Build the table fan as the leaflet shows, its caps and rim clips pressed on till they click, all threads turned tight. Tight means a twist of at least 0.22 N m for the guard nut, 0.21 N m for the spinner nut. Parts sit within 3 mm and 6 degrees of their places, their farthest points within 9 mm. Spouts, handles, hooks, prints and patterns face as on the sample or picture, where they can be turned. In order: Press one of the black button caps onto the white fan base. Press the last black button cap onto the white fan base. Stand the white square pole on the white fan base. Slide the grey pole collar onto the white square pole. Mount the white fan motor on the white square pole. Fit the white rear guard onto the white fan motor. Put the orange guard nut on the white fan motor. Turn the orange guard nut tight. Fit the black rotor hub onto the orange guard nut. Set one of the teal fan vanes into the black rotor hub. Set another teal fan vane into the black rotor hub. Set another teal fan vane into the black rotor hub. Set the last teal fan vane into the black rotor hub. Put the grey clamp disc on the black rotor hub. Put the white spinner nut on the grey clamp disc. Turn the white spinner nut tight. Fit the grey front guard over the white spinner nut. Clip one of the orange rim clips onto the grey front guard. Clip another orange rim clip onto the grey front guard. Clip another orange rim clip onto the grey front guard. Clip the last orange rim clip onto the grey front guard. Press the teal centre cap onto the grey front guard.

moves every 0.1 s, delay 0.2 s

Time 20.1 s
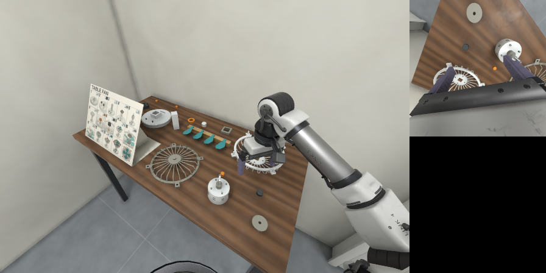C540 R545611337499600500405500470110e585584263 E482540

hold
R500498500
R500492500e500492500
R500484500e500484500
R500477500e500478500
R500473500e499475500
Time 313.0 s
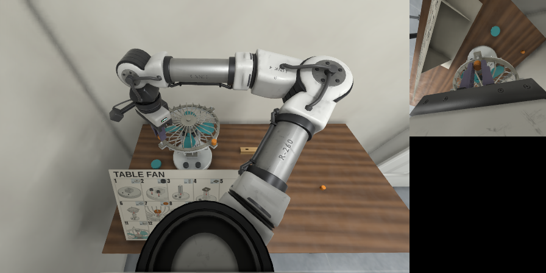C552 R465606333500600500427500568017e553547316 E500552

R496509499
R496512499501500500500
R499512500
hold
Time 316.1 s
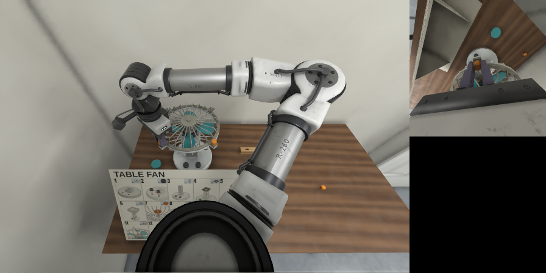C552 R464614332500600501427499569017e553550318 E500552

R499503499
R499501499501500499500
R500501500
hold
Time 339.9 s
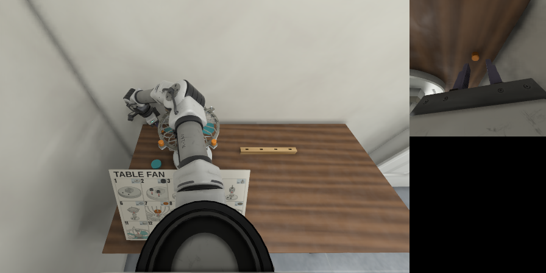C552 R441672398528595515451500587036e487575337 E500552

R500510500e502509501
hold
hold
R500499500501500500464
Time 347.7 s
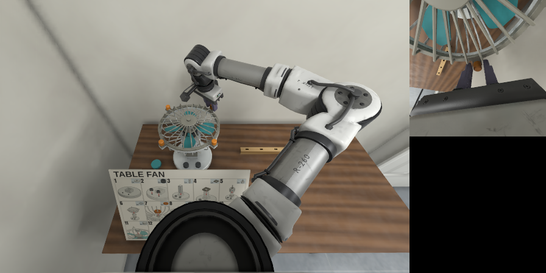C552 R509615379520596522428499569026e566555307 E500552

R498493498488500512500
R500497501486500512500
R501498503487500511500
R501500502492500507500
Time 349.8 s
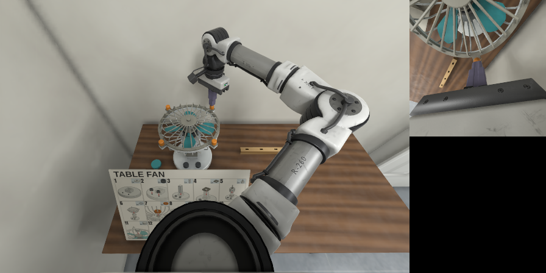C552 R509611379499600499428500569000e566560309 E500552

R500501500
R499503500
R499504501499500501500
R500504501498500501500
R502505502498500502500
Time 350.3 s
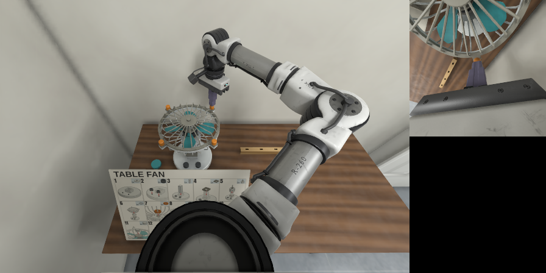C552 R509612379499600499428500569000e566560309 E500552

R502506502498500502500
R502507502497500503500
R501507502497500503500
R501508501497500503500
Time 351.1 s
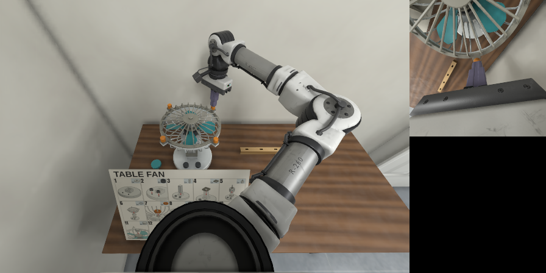C552 R511614381493600493428499569000e565564311 E500552

R497515497496500503500
R497516497496499503500
R496518496496499503500
R495520496495499503500
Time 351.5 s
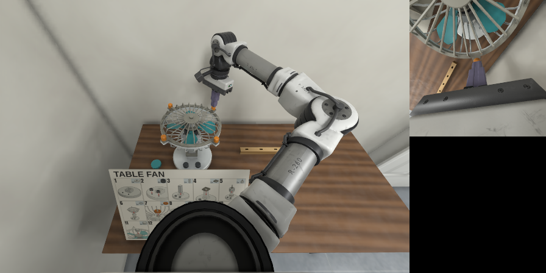C552 R511615381490599491428499570000e565565311 E500552

R495521496495500503500
R499501501500500500500
hold
hold
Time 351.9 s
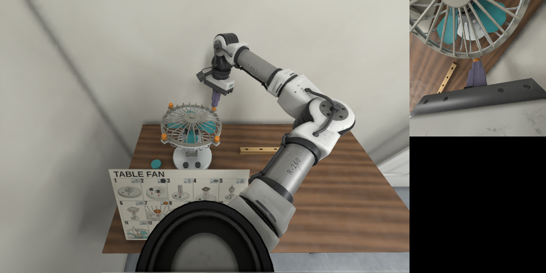C552 R512616382489599490428499570000e565566312 E500552

hold
hold
hold
R498500497501500498500
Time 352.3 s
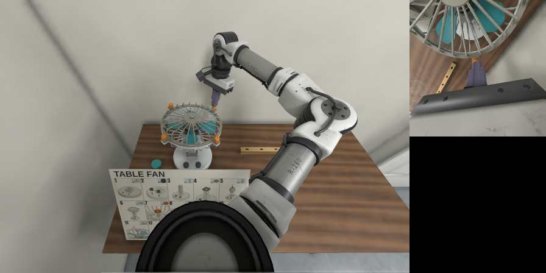C552 R512615382489599491428498569000e565565311 E500552

R496498495503500496500
R494496494504500495500
R494495493504500494500
R494496493504500494500
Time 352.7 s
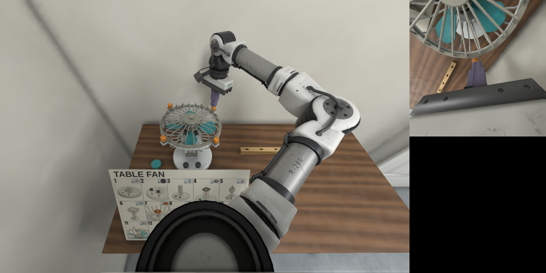C552 R510614380494600495428499569000e566563310 E500552

R494494494504500496500
R495485496502500498500
R497474498
R499468500
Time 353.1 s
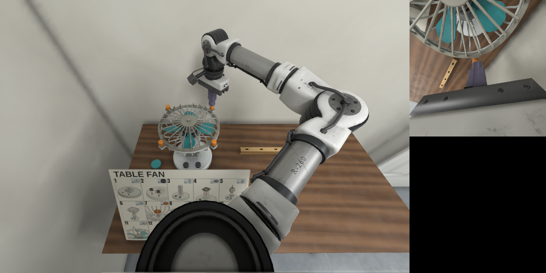C552 R508610378500600500428500569000e566559309 E500552

R500470499
R500482500
R500493500
hold
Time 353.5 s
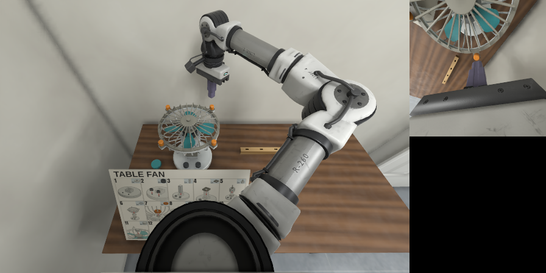C552 R508599378500600500428500570000e564554309 E500552

hold
B497501500
B489506499
B477513499
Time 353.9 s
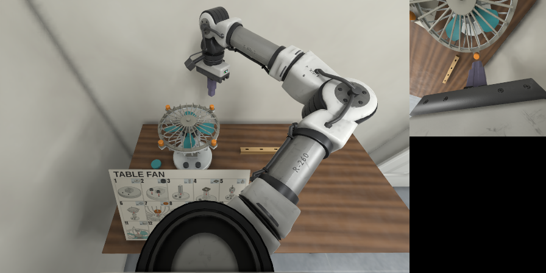C552 R508599378500600499428500570000e564553309 E500552

B465519499
B455524500
B448528500
B443531499
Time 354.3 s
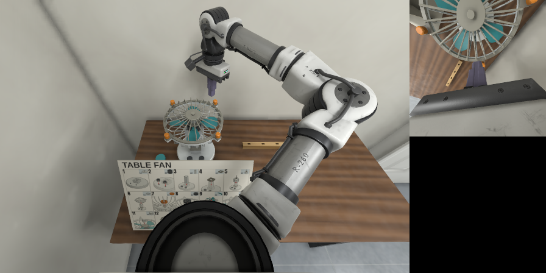C552 R508599378500600499428500570000e564554309 E500552

B442532499
B444531499
B449528499
B456524499
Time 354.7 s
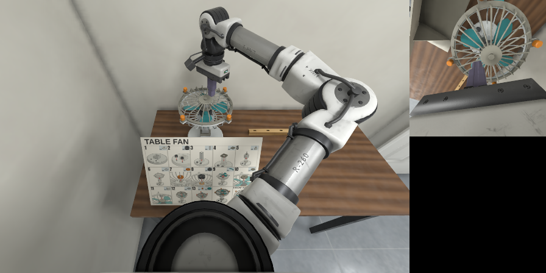C552 R508599378500600500428500570000e564554309 E500552

B466518499
B478512500
B490505500
hold
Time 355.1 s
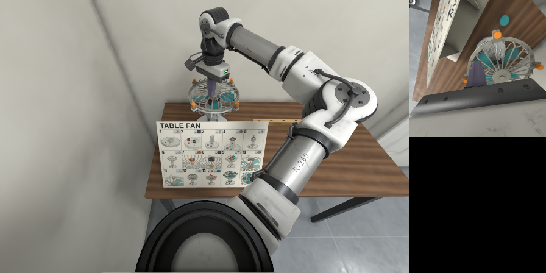C552 R508599378500600500428500570000e564554310 E500552

hold
hold
hold
hold
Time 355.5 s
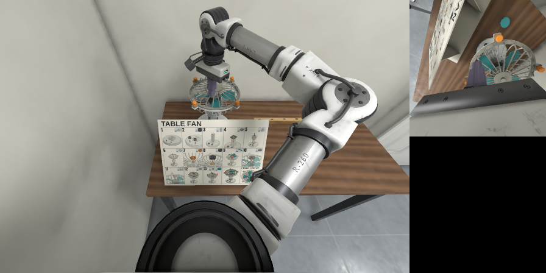C552 R508599378500600500428500570000e564554309 E500552

hold
R490501505500501500540
R478503510500502500540
R465507516500506499540
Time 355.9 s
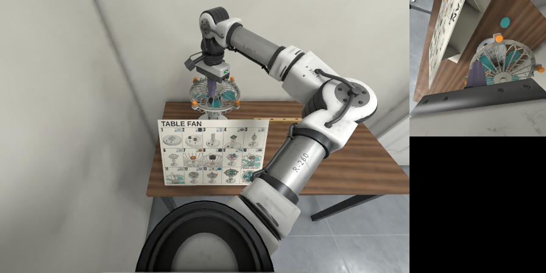C552 R506599379500600500429500570000e563554310 E500552

R459511520500510498540
R455512522501514498540
R456514521501516498535
R464520517501516498500
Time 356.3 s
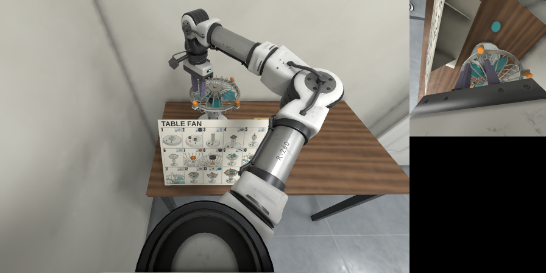C552 R489604387502600499440502580052e550554320 E500552

R472529513501515498500
R480539510501516498500
R485546509502518497500
R487551507502518497500
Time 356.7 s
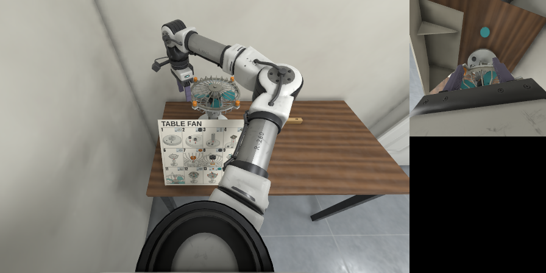C552 R478617392506600499460503592066e539558328 E500552

R488551507502518498500
R489552506502518498500
R491552505502518497500
R491551505502515498500
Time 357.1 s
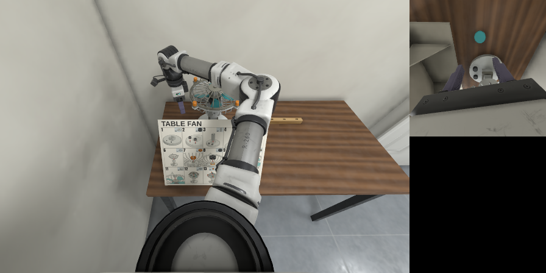C552 R473638395510600500485502599066e533567332 E500552

R492549505502512499500
R494540504501507499500
R495529502501503499500
R497515501
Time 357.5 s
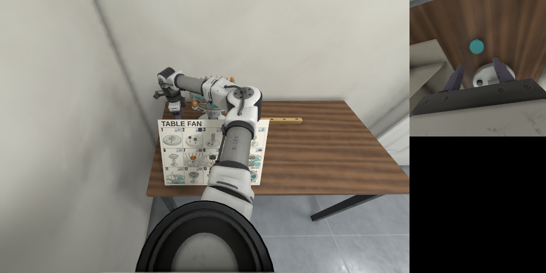C552 R471655396512599499500501600066e526577335 E500552

hold
hold
hold
hold
hold
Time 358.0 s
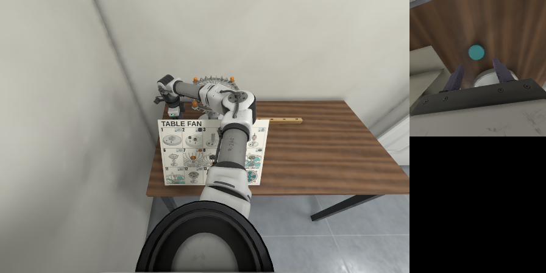C552 R470659396512599500500500600066e525579335 E500552

hold
Re492476502
Re487463502
Re485462501
Re485471500
Re482472500
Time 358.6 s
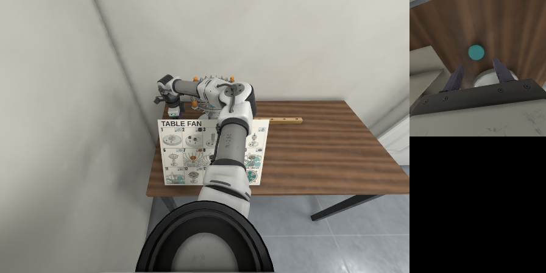C552 R470659397512599500500500600066e521568336 E500552

Re481474499
Re484480499
hold
R500500501
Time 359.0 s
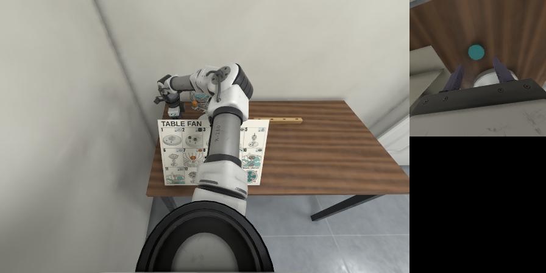C552 R470659396512599500500500600066e514558336 E500552

hold
R500500500
R500500499500501500500
R500507500
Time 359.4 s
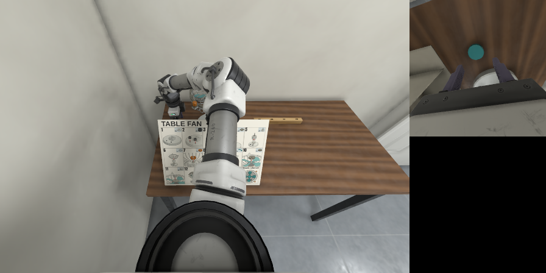C552 R470659397512599500500500600066e514557335 E500552

R500517500e503517503
R500524500e506526504
R500524500e507527503
R500517500500500501500e504518502
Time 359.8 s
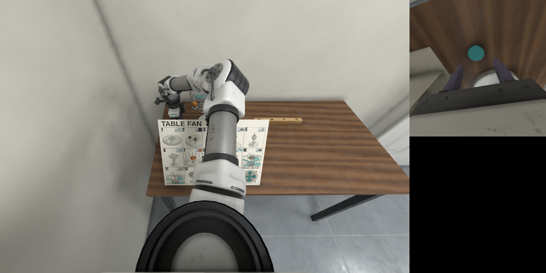C552 R470665396512599500501500600066e515563336 E500552

Re502508501
R501501500500500500500
hold
hold
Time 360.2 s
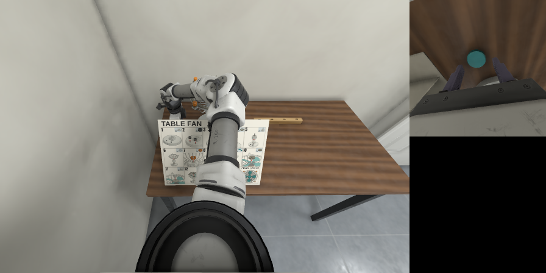C552 R470669396512599500501500600066e516568337 E500552

R500507499
R500516498
R500520498
R500517499
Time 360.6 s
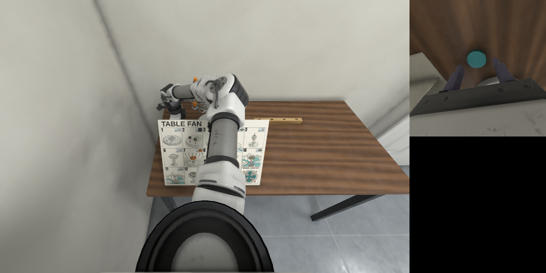C552 R470672396512599500501500600066e516570337 E500552

R500510500
hold
hold
R500499500500500500460
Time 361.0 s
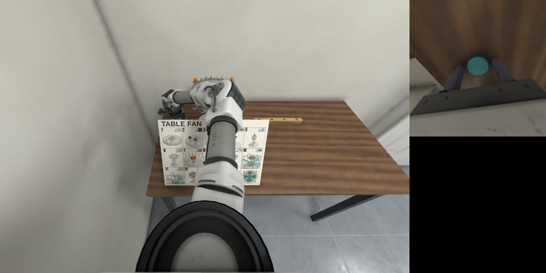C552 R470677396512599500501500600066e515573337 E500552

R500500500500500500460
R500500500500500500460
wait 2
R500500500500500500460
R500500500500500500490
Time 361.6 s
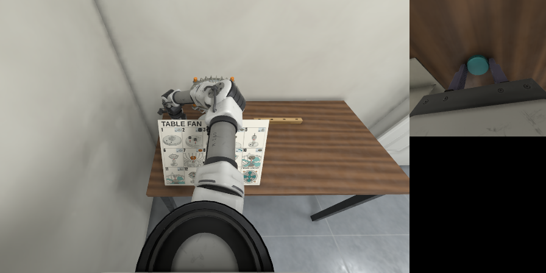C552 R470677396512599500501500600047e515573337 E500552

R500500500500500500490
R500500500500500500490
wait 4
R500486500
R501470500
R503453501
R505446500500499500500
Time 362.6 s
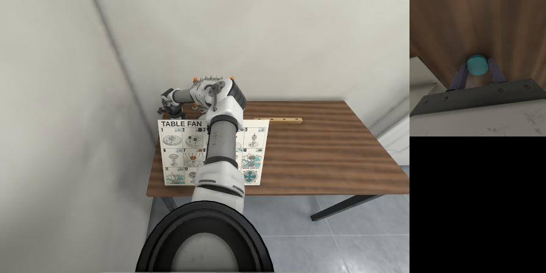C552 R470671396512599500501500600046e516569337 E500552

R505441501
R506440501499498500500
R505440500499498500500e511473490
R505440500499498500500e512478490
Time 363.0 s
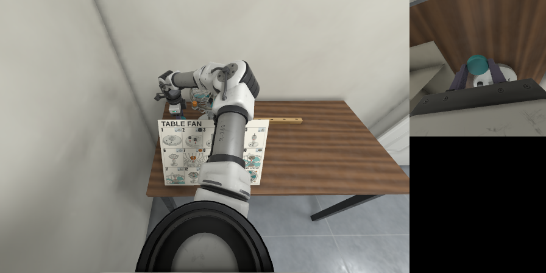C552 R472645397511599500499500600046e521555334 E500552

R506441501500498500500e513484491
R507440502500498500500e513488492
R508441502500498500500e511492494
R510444502499498500500e509495495
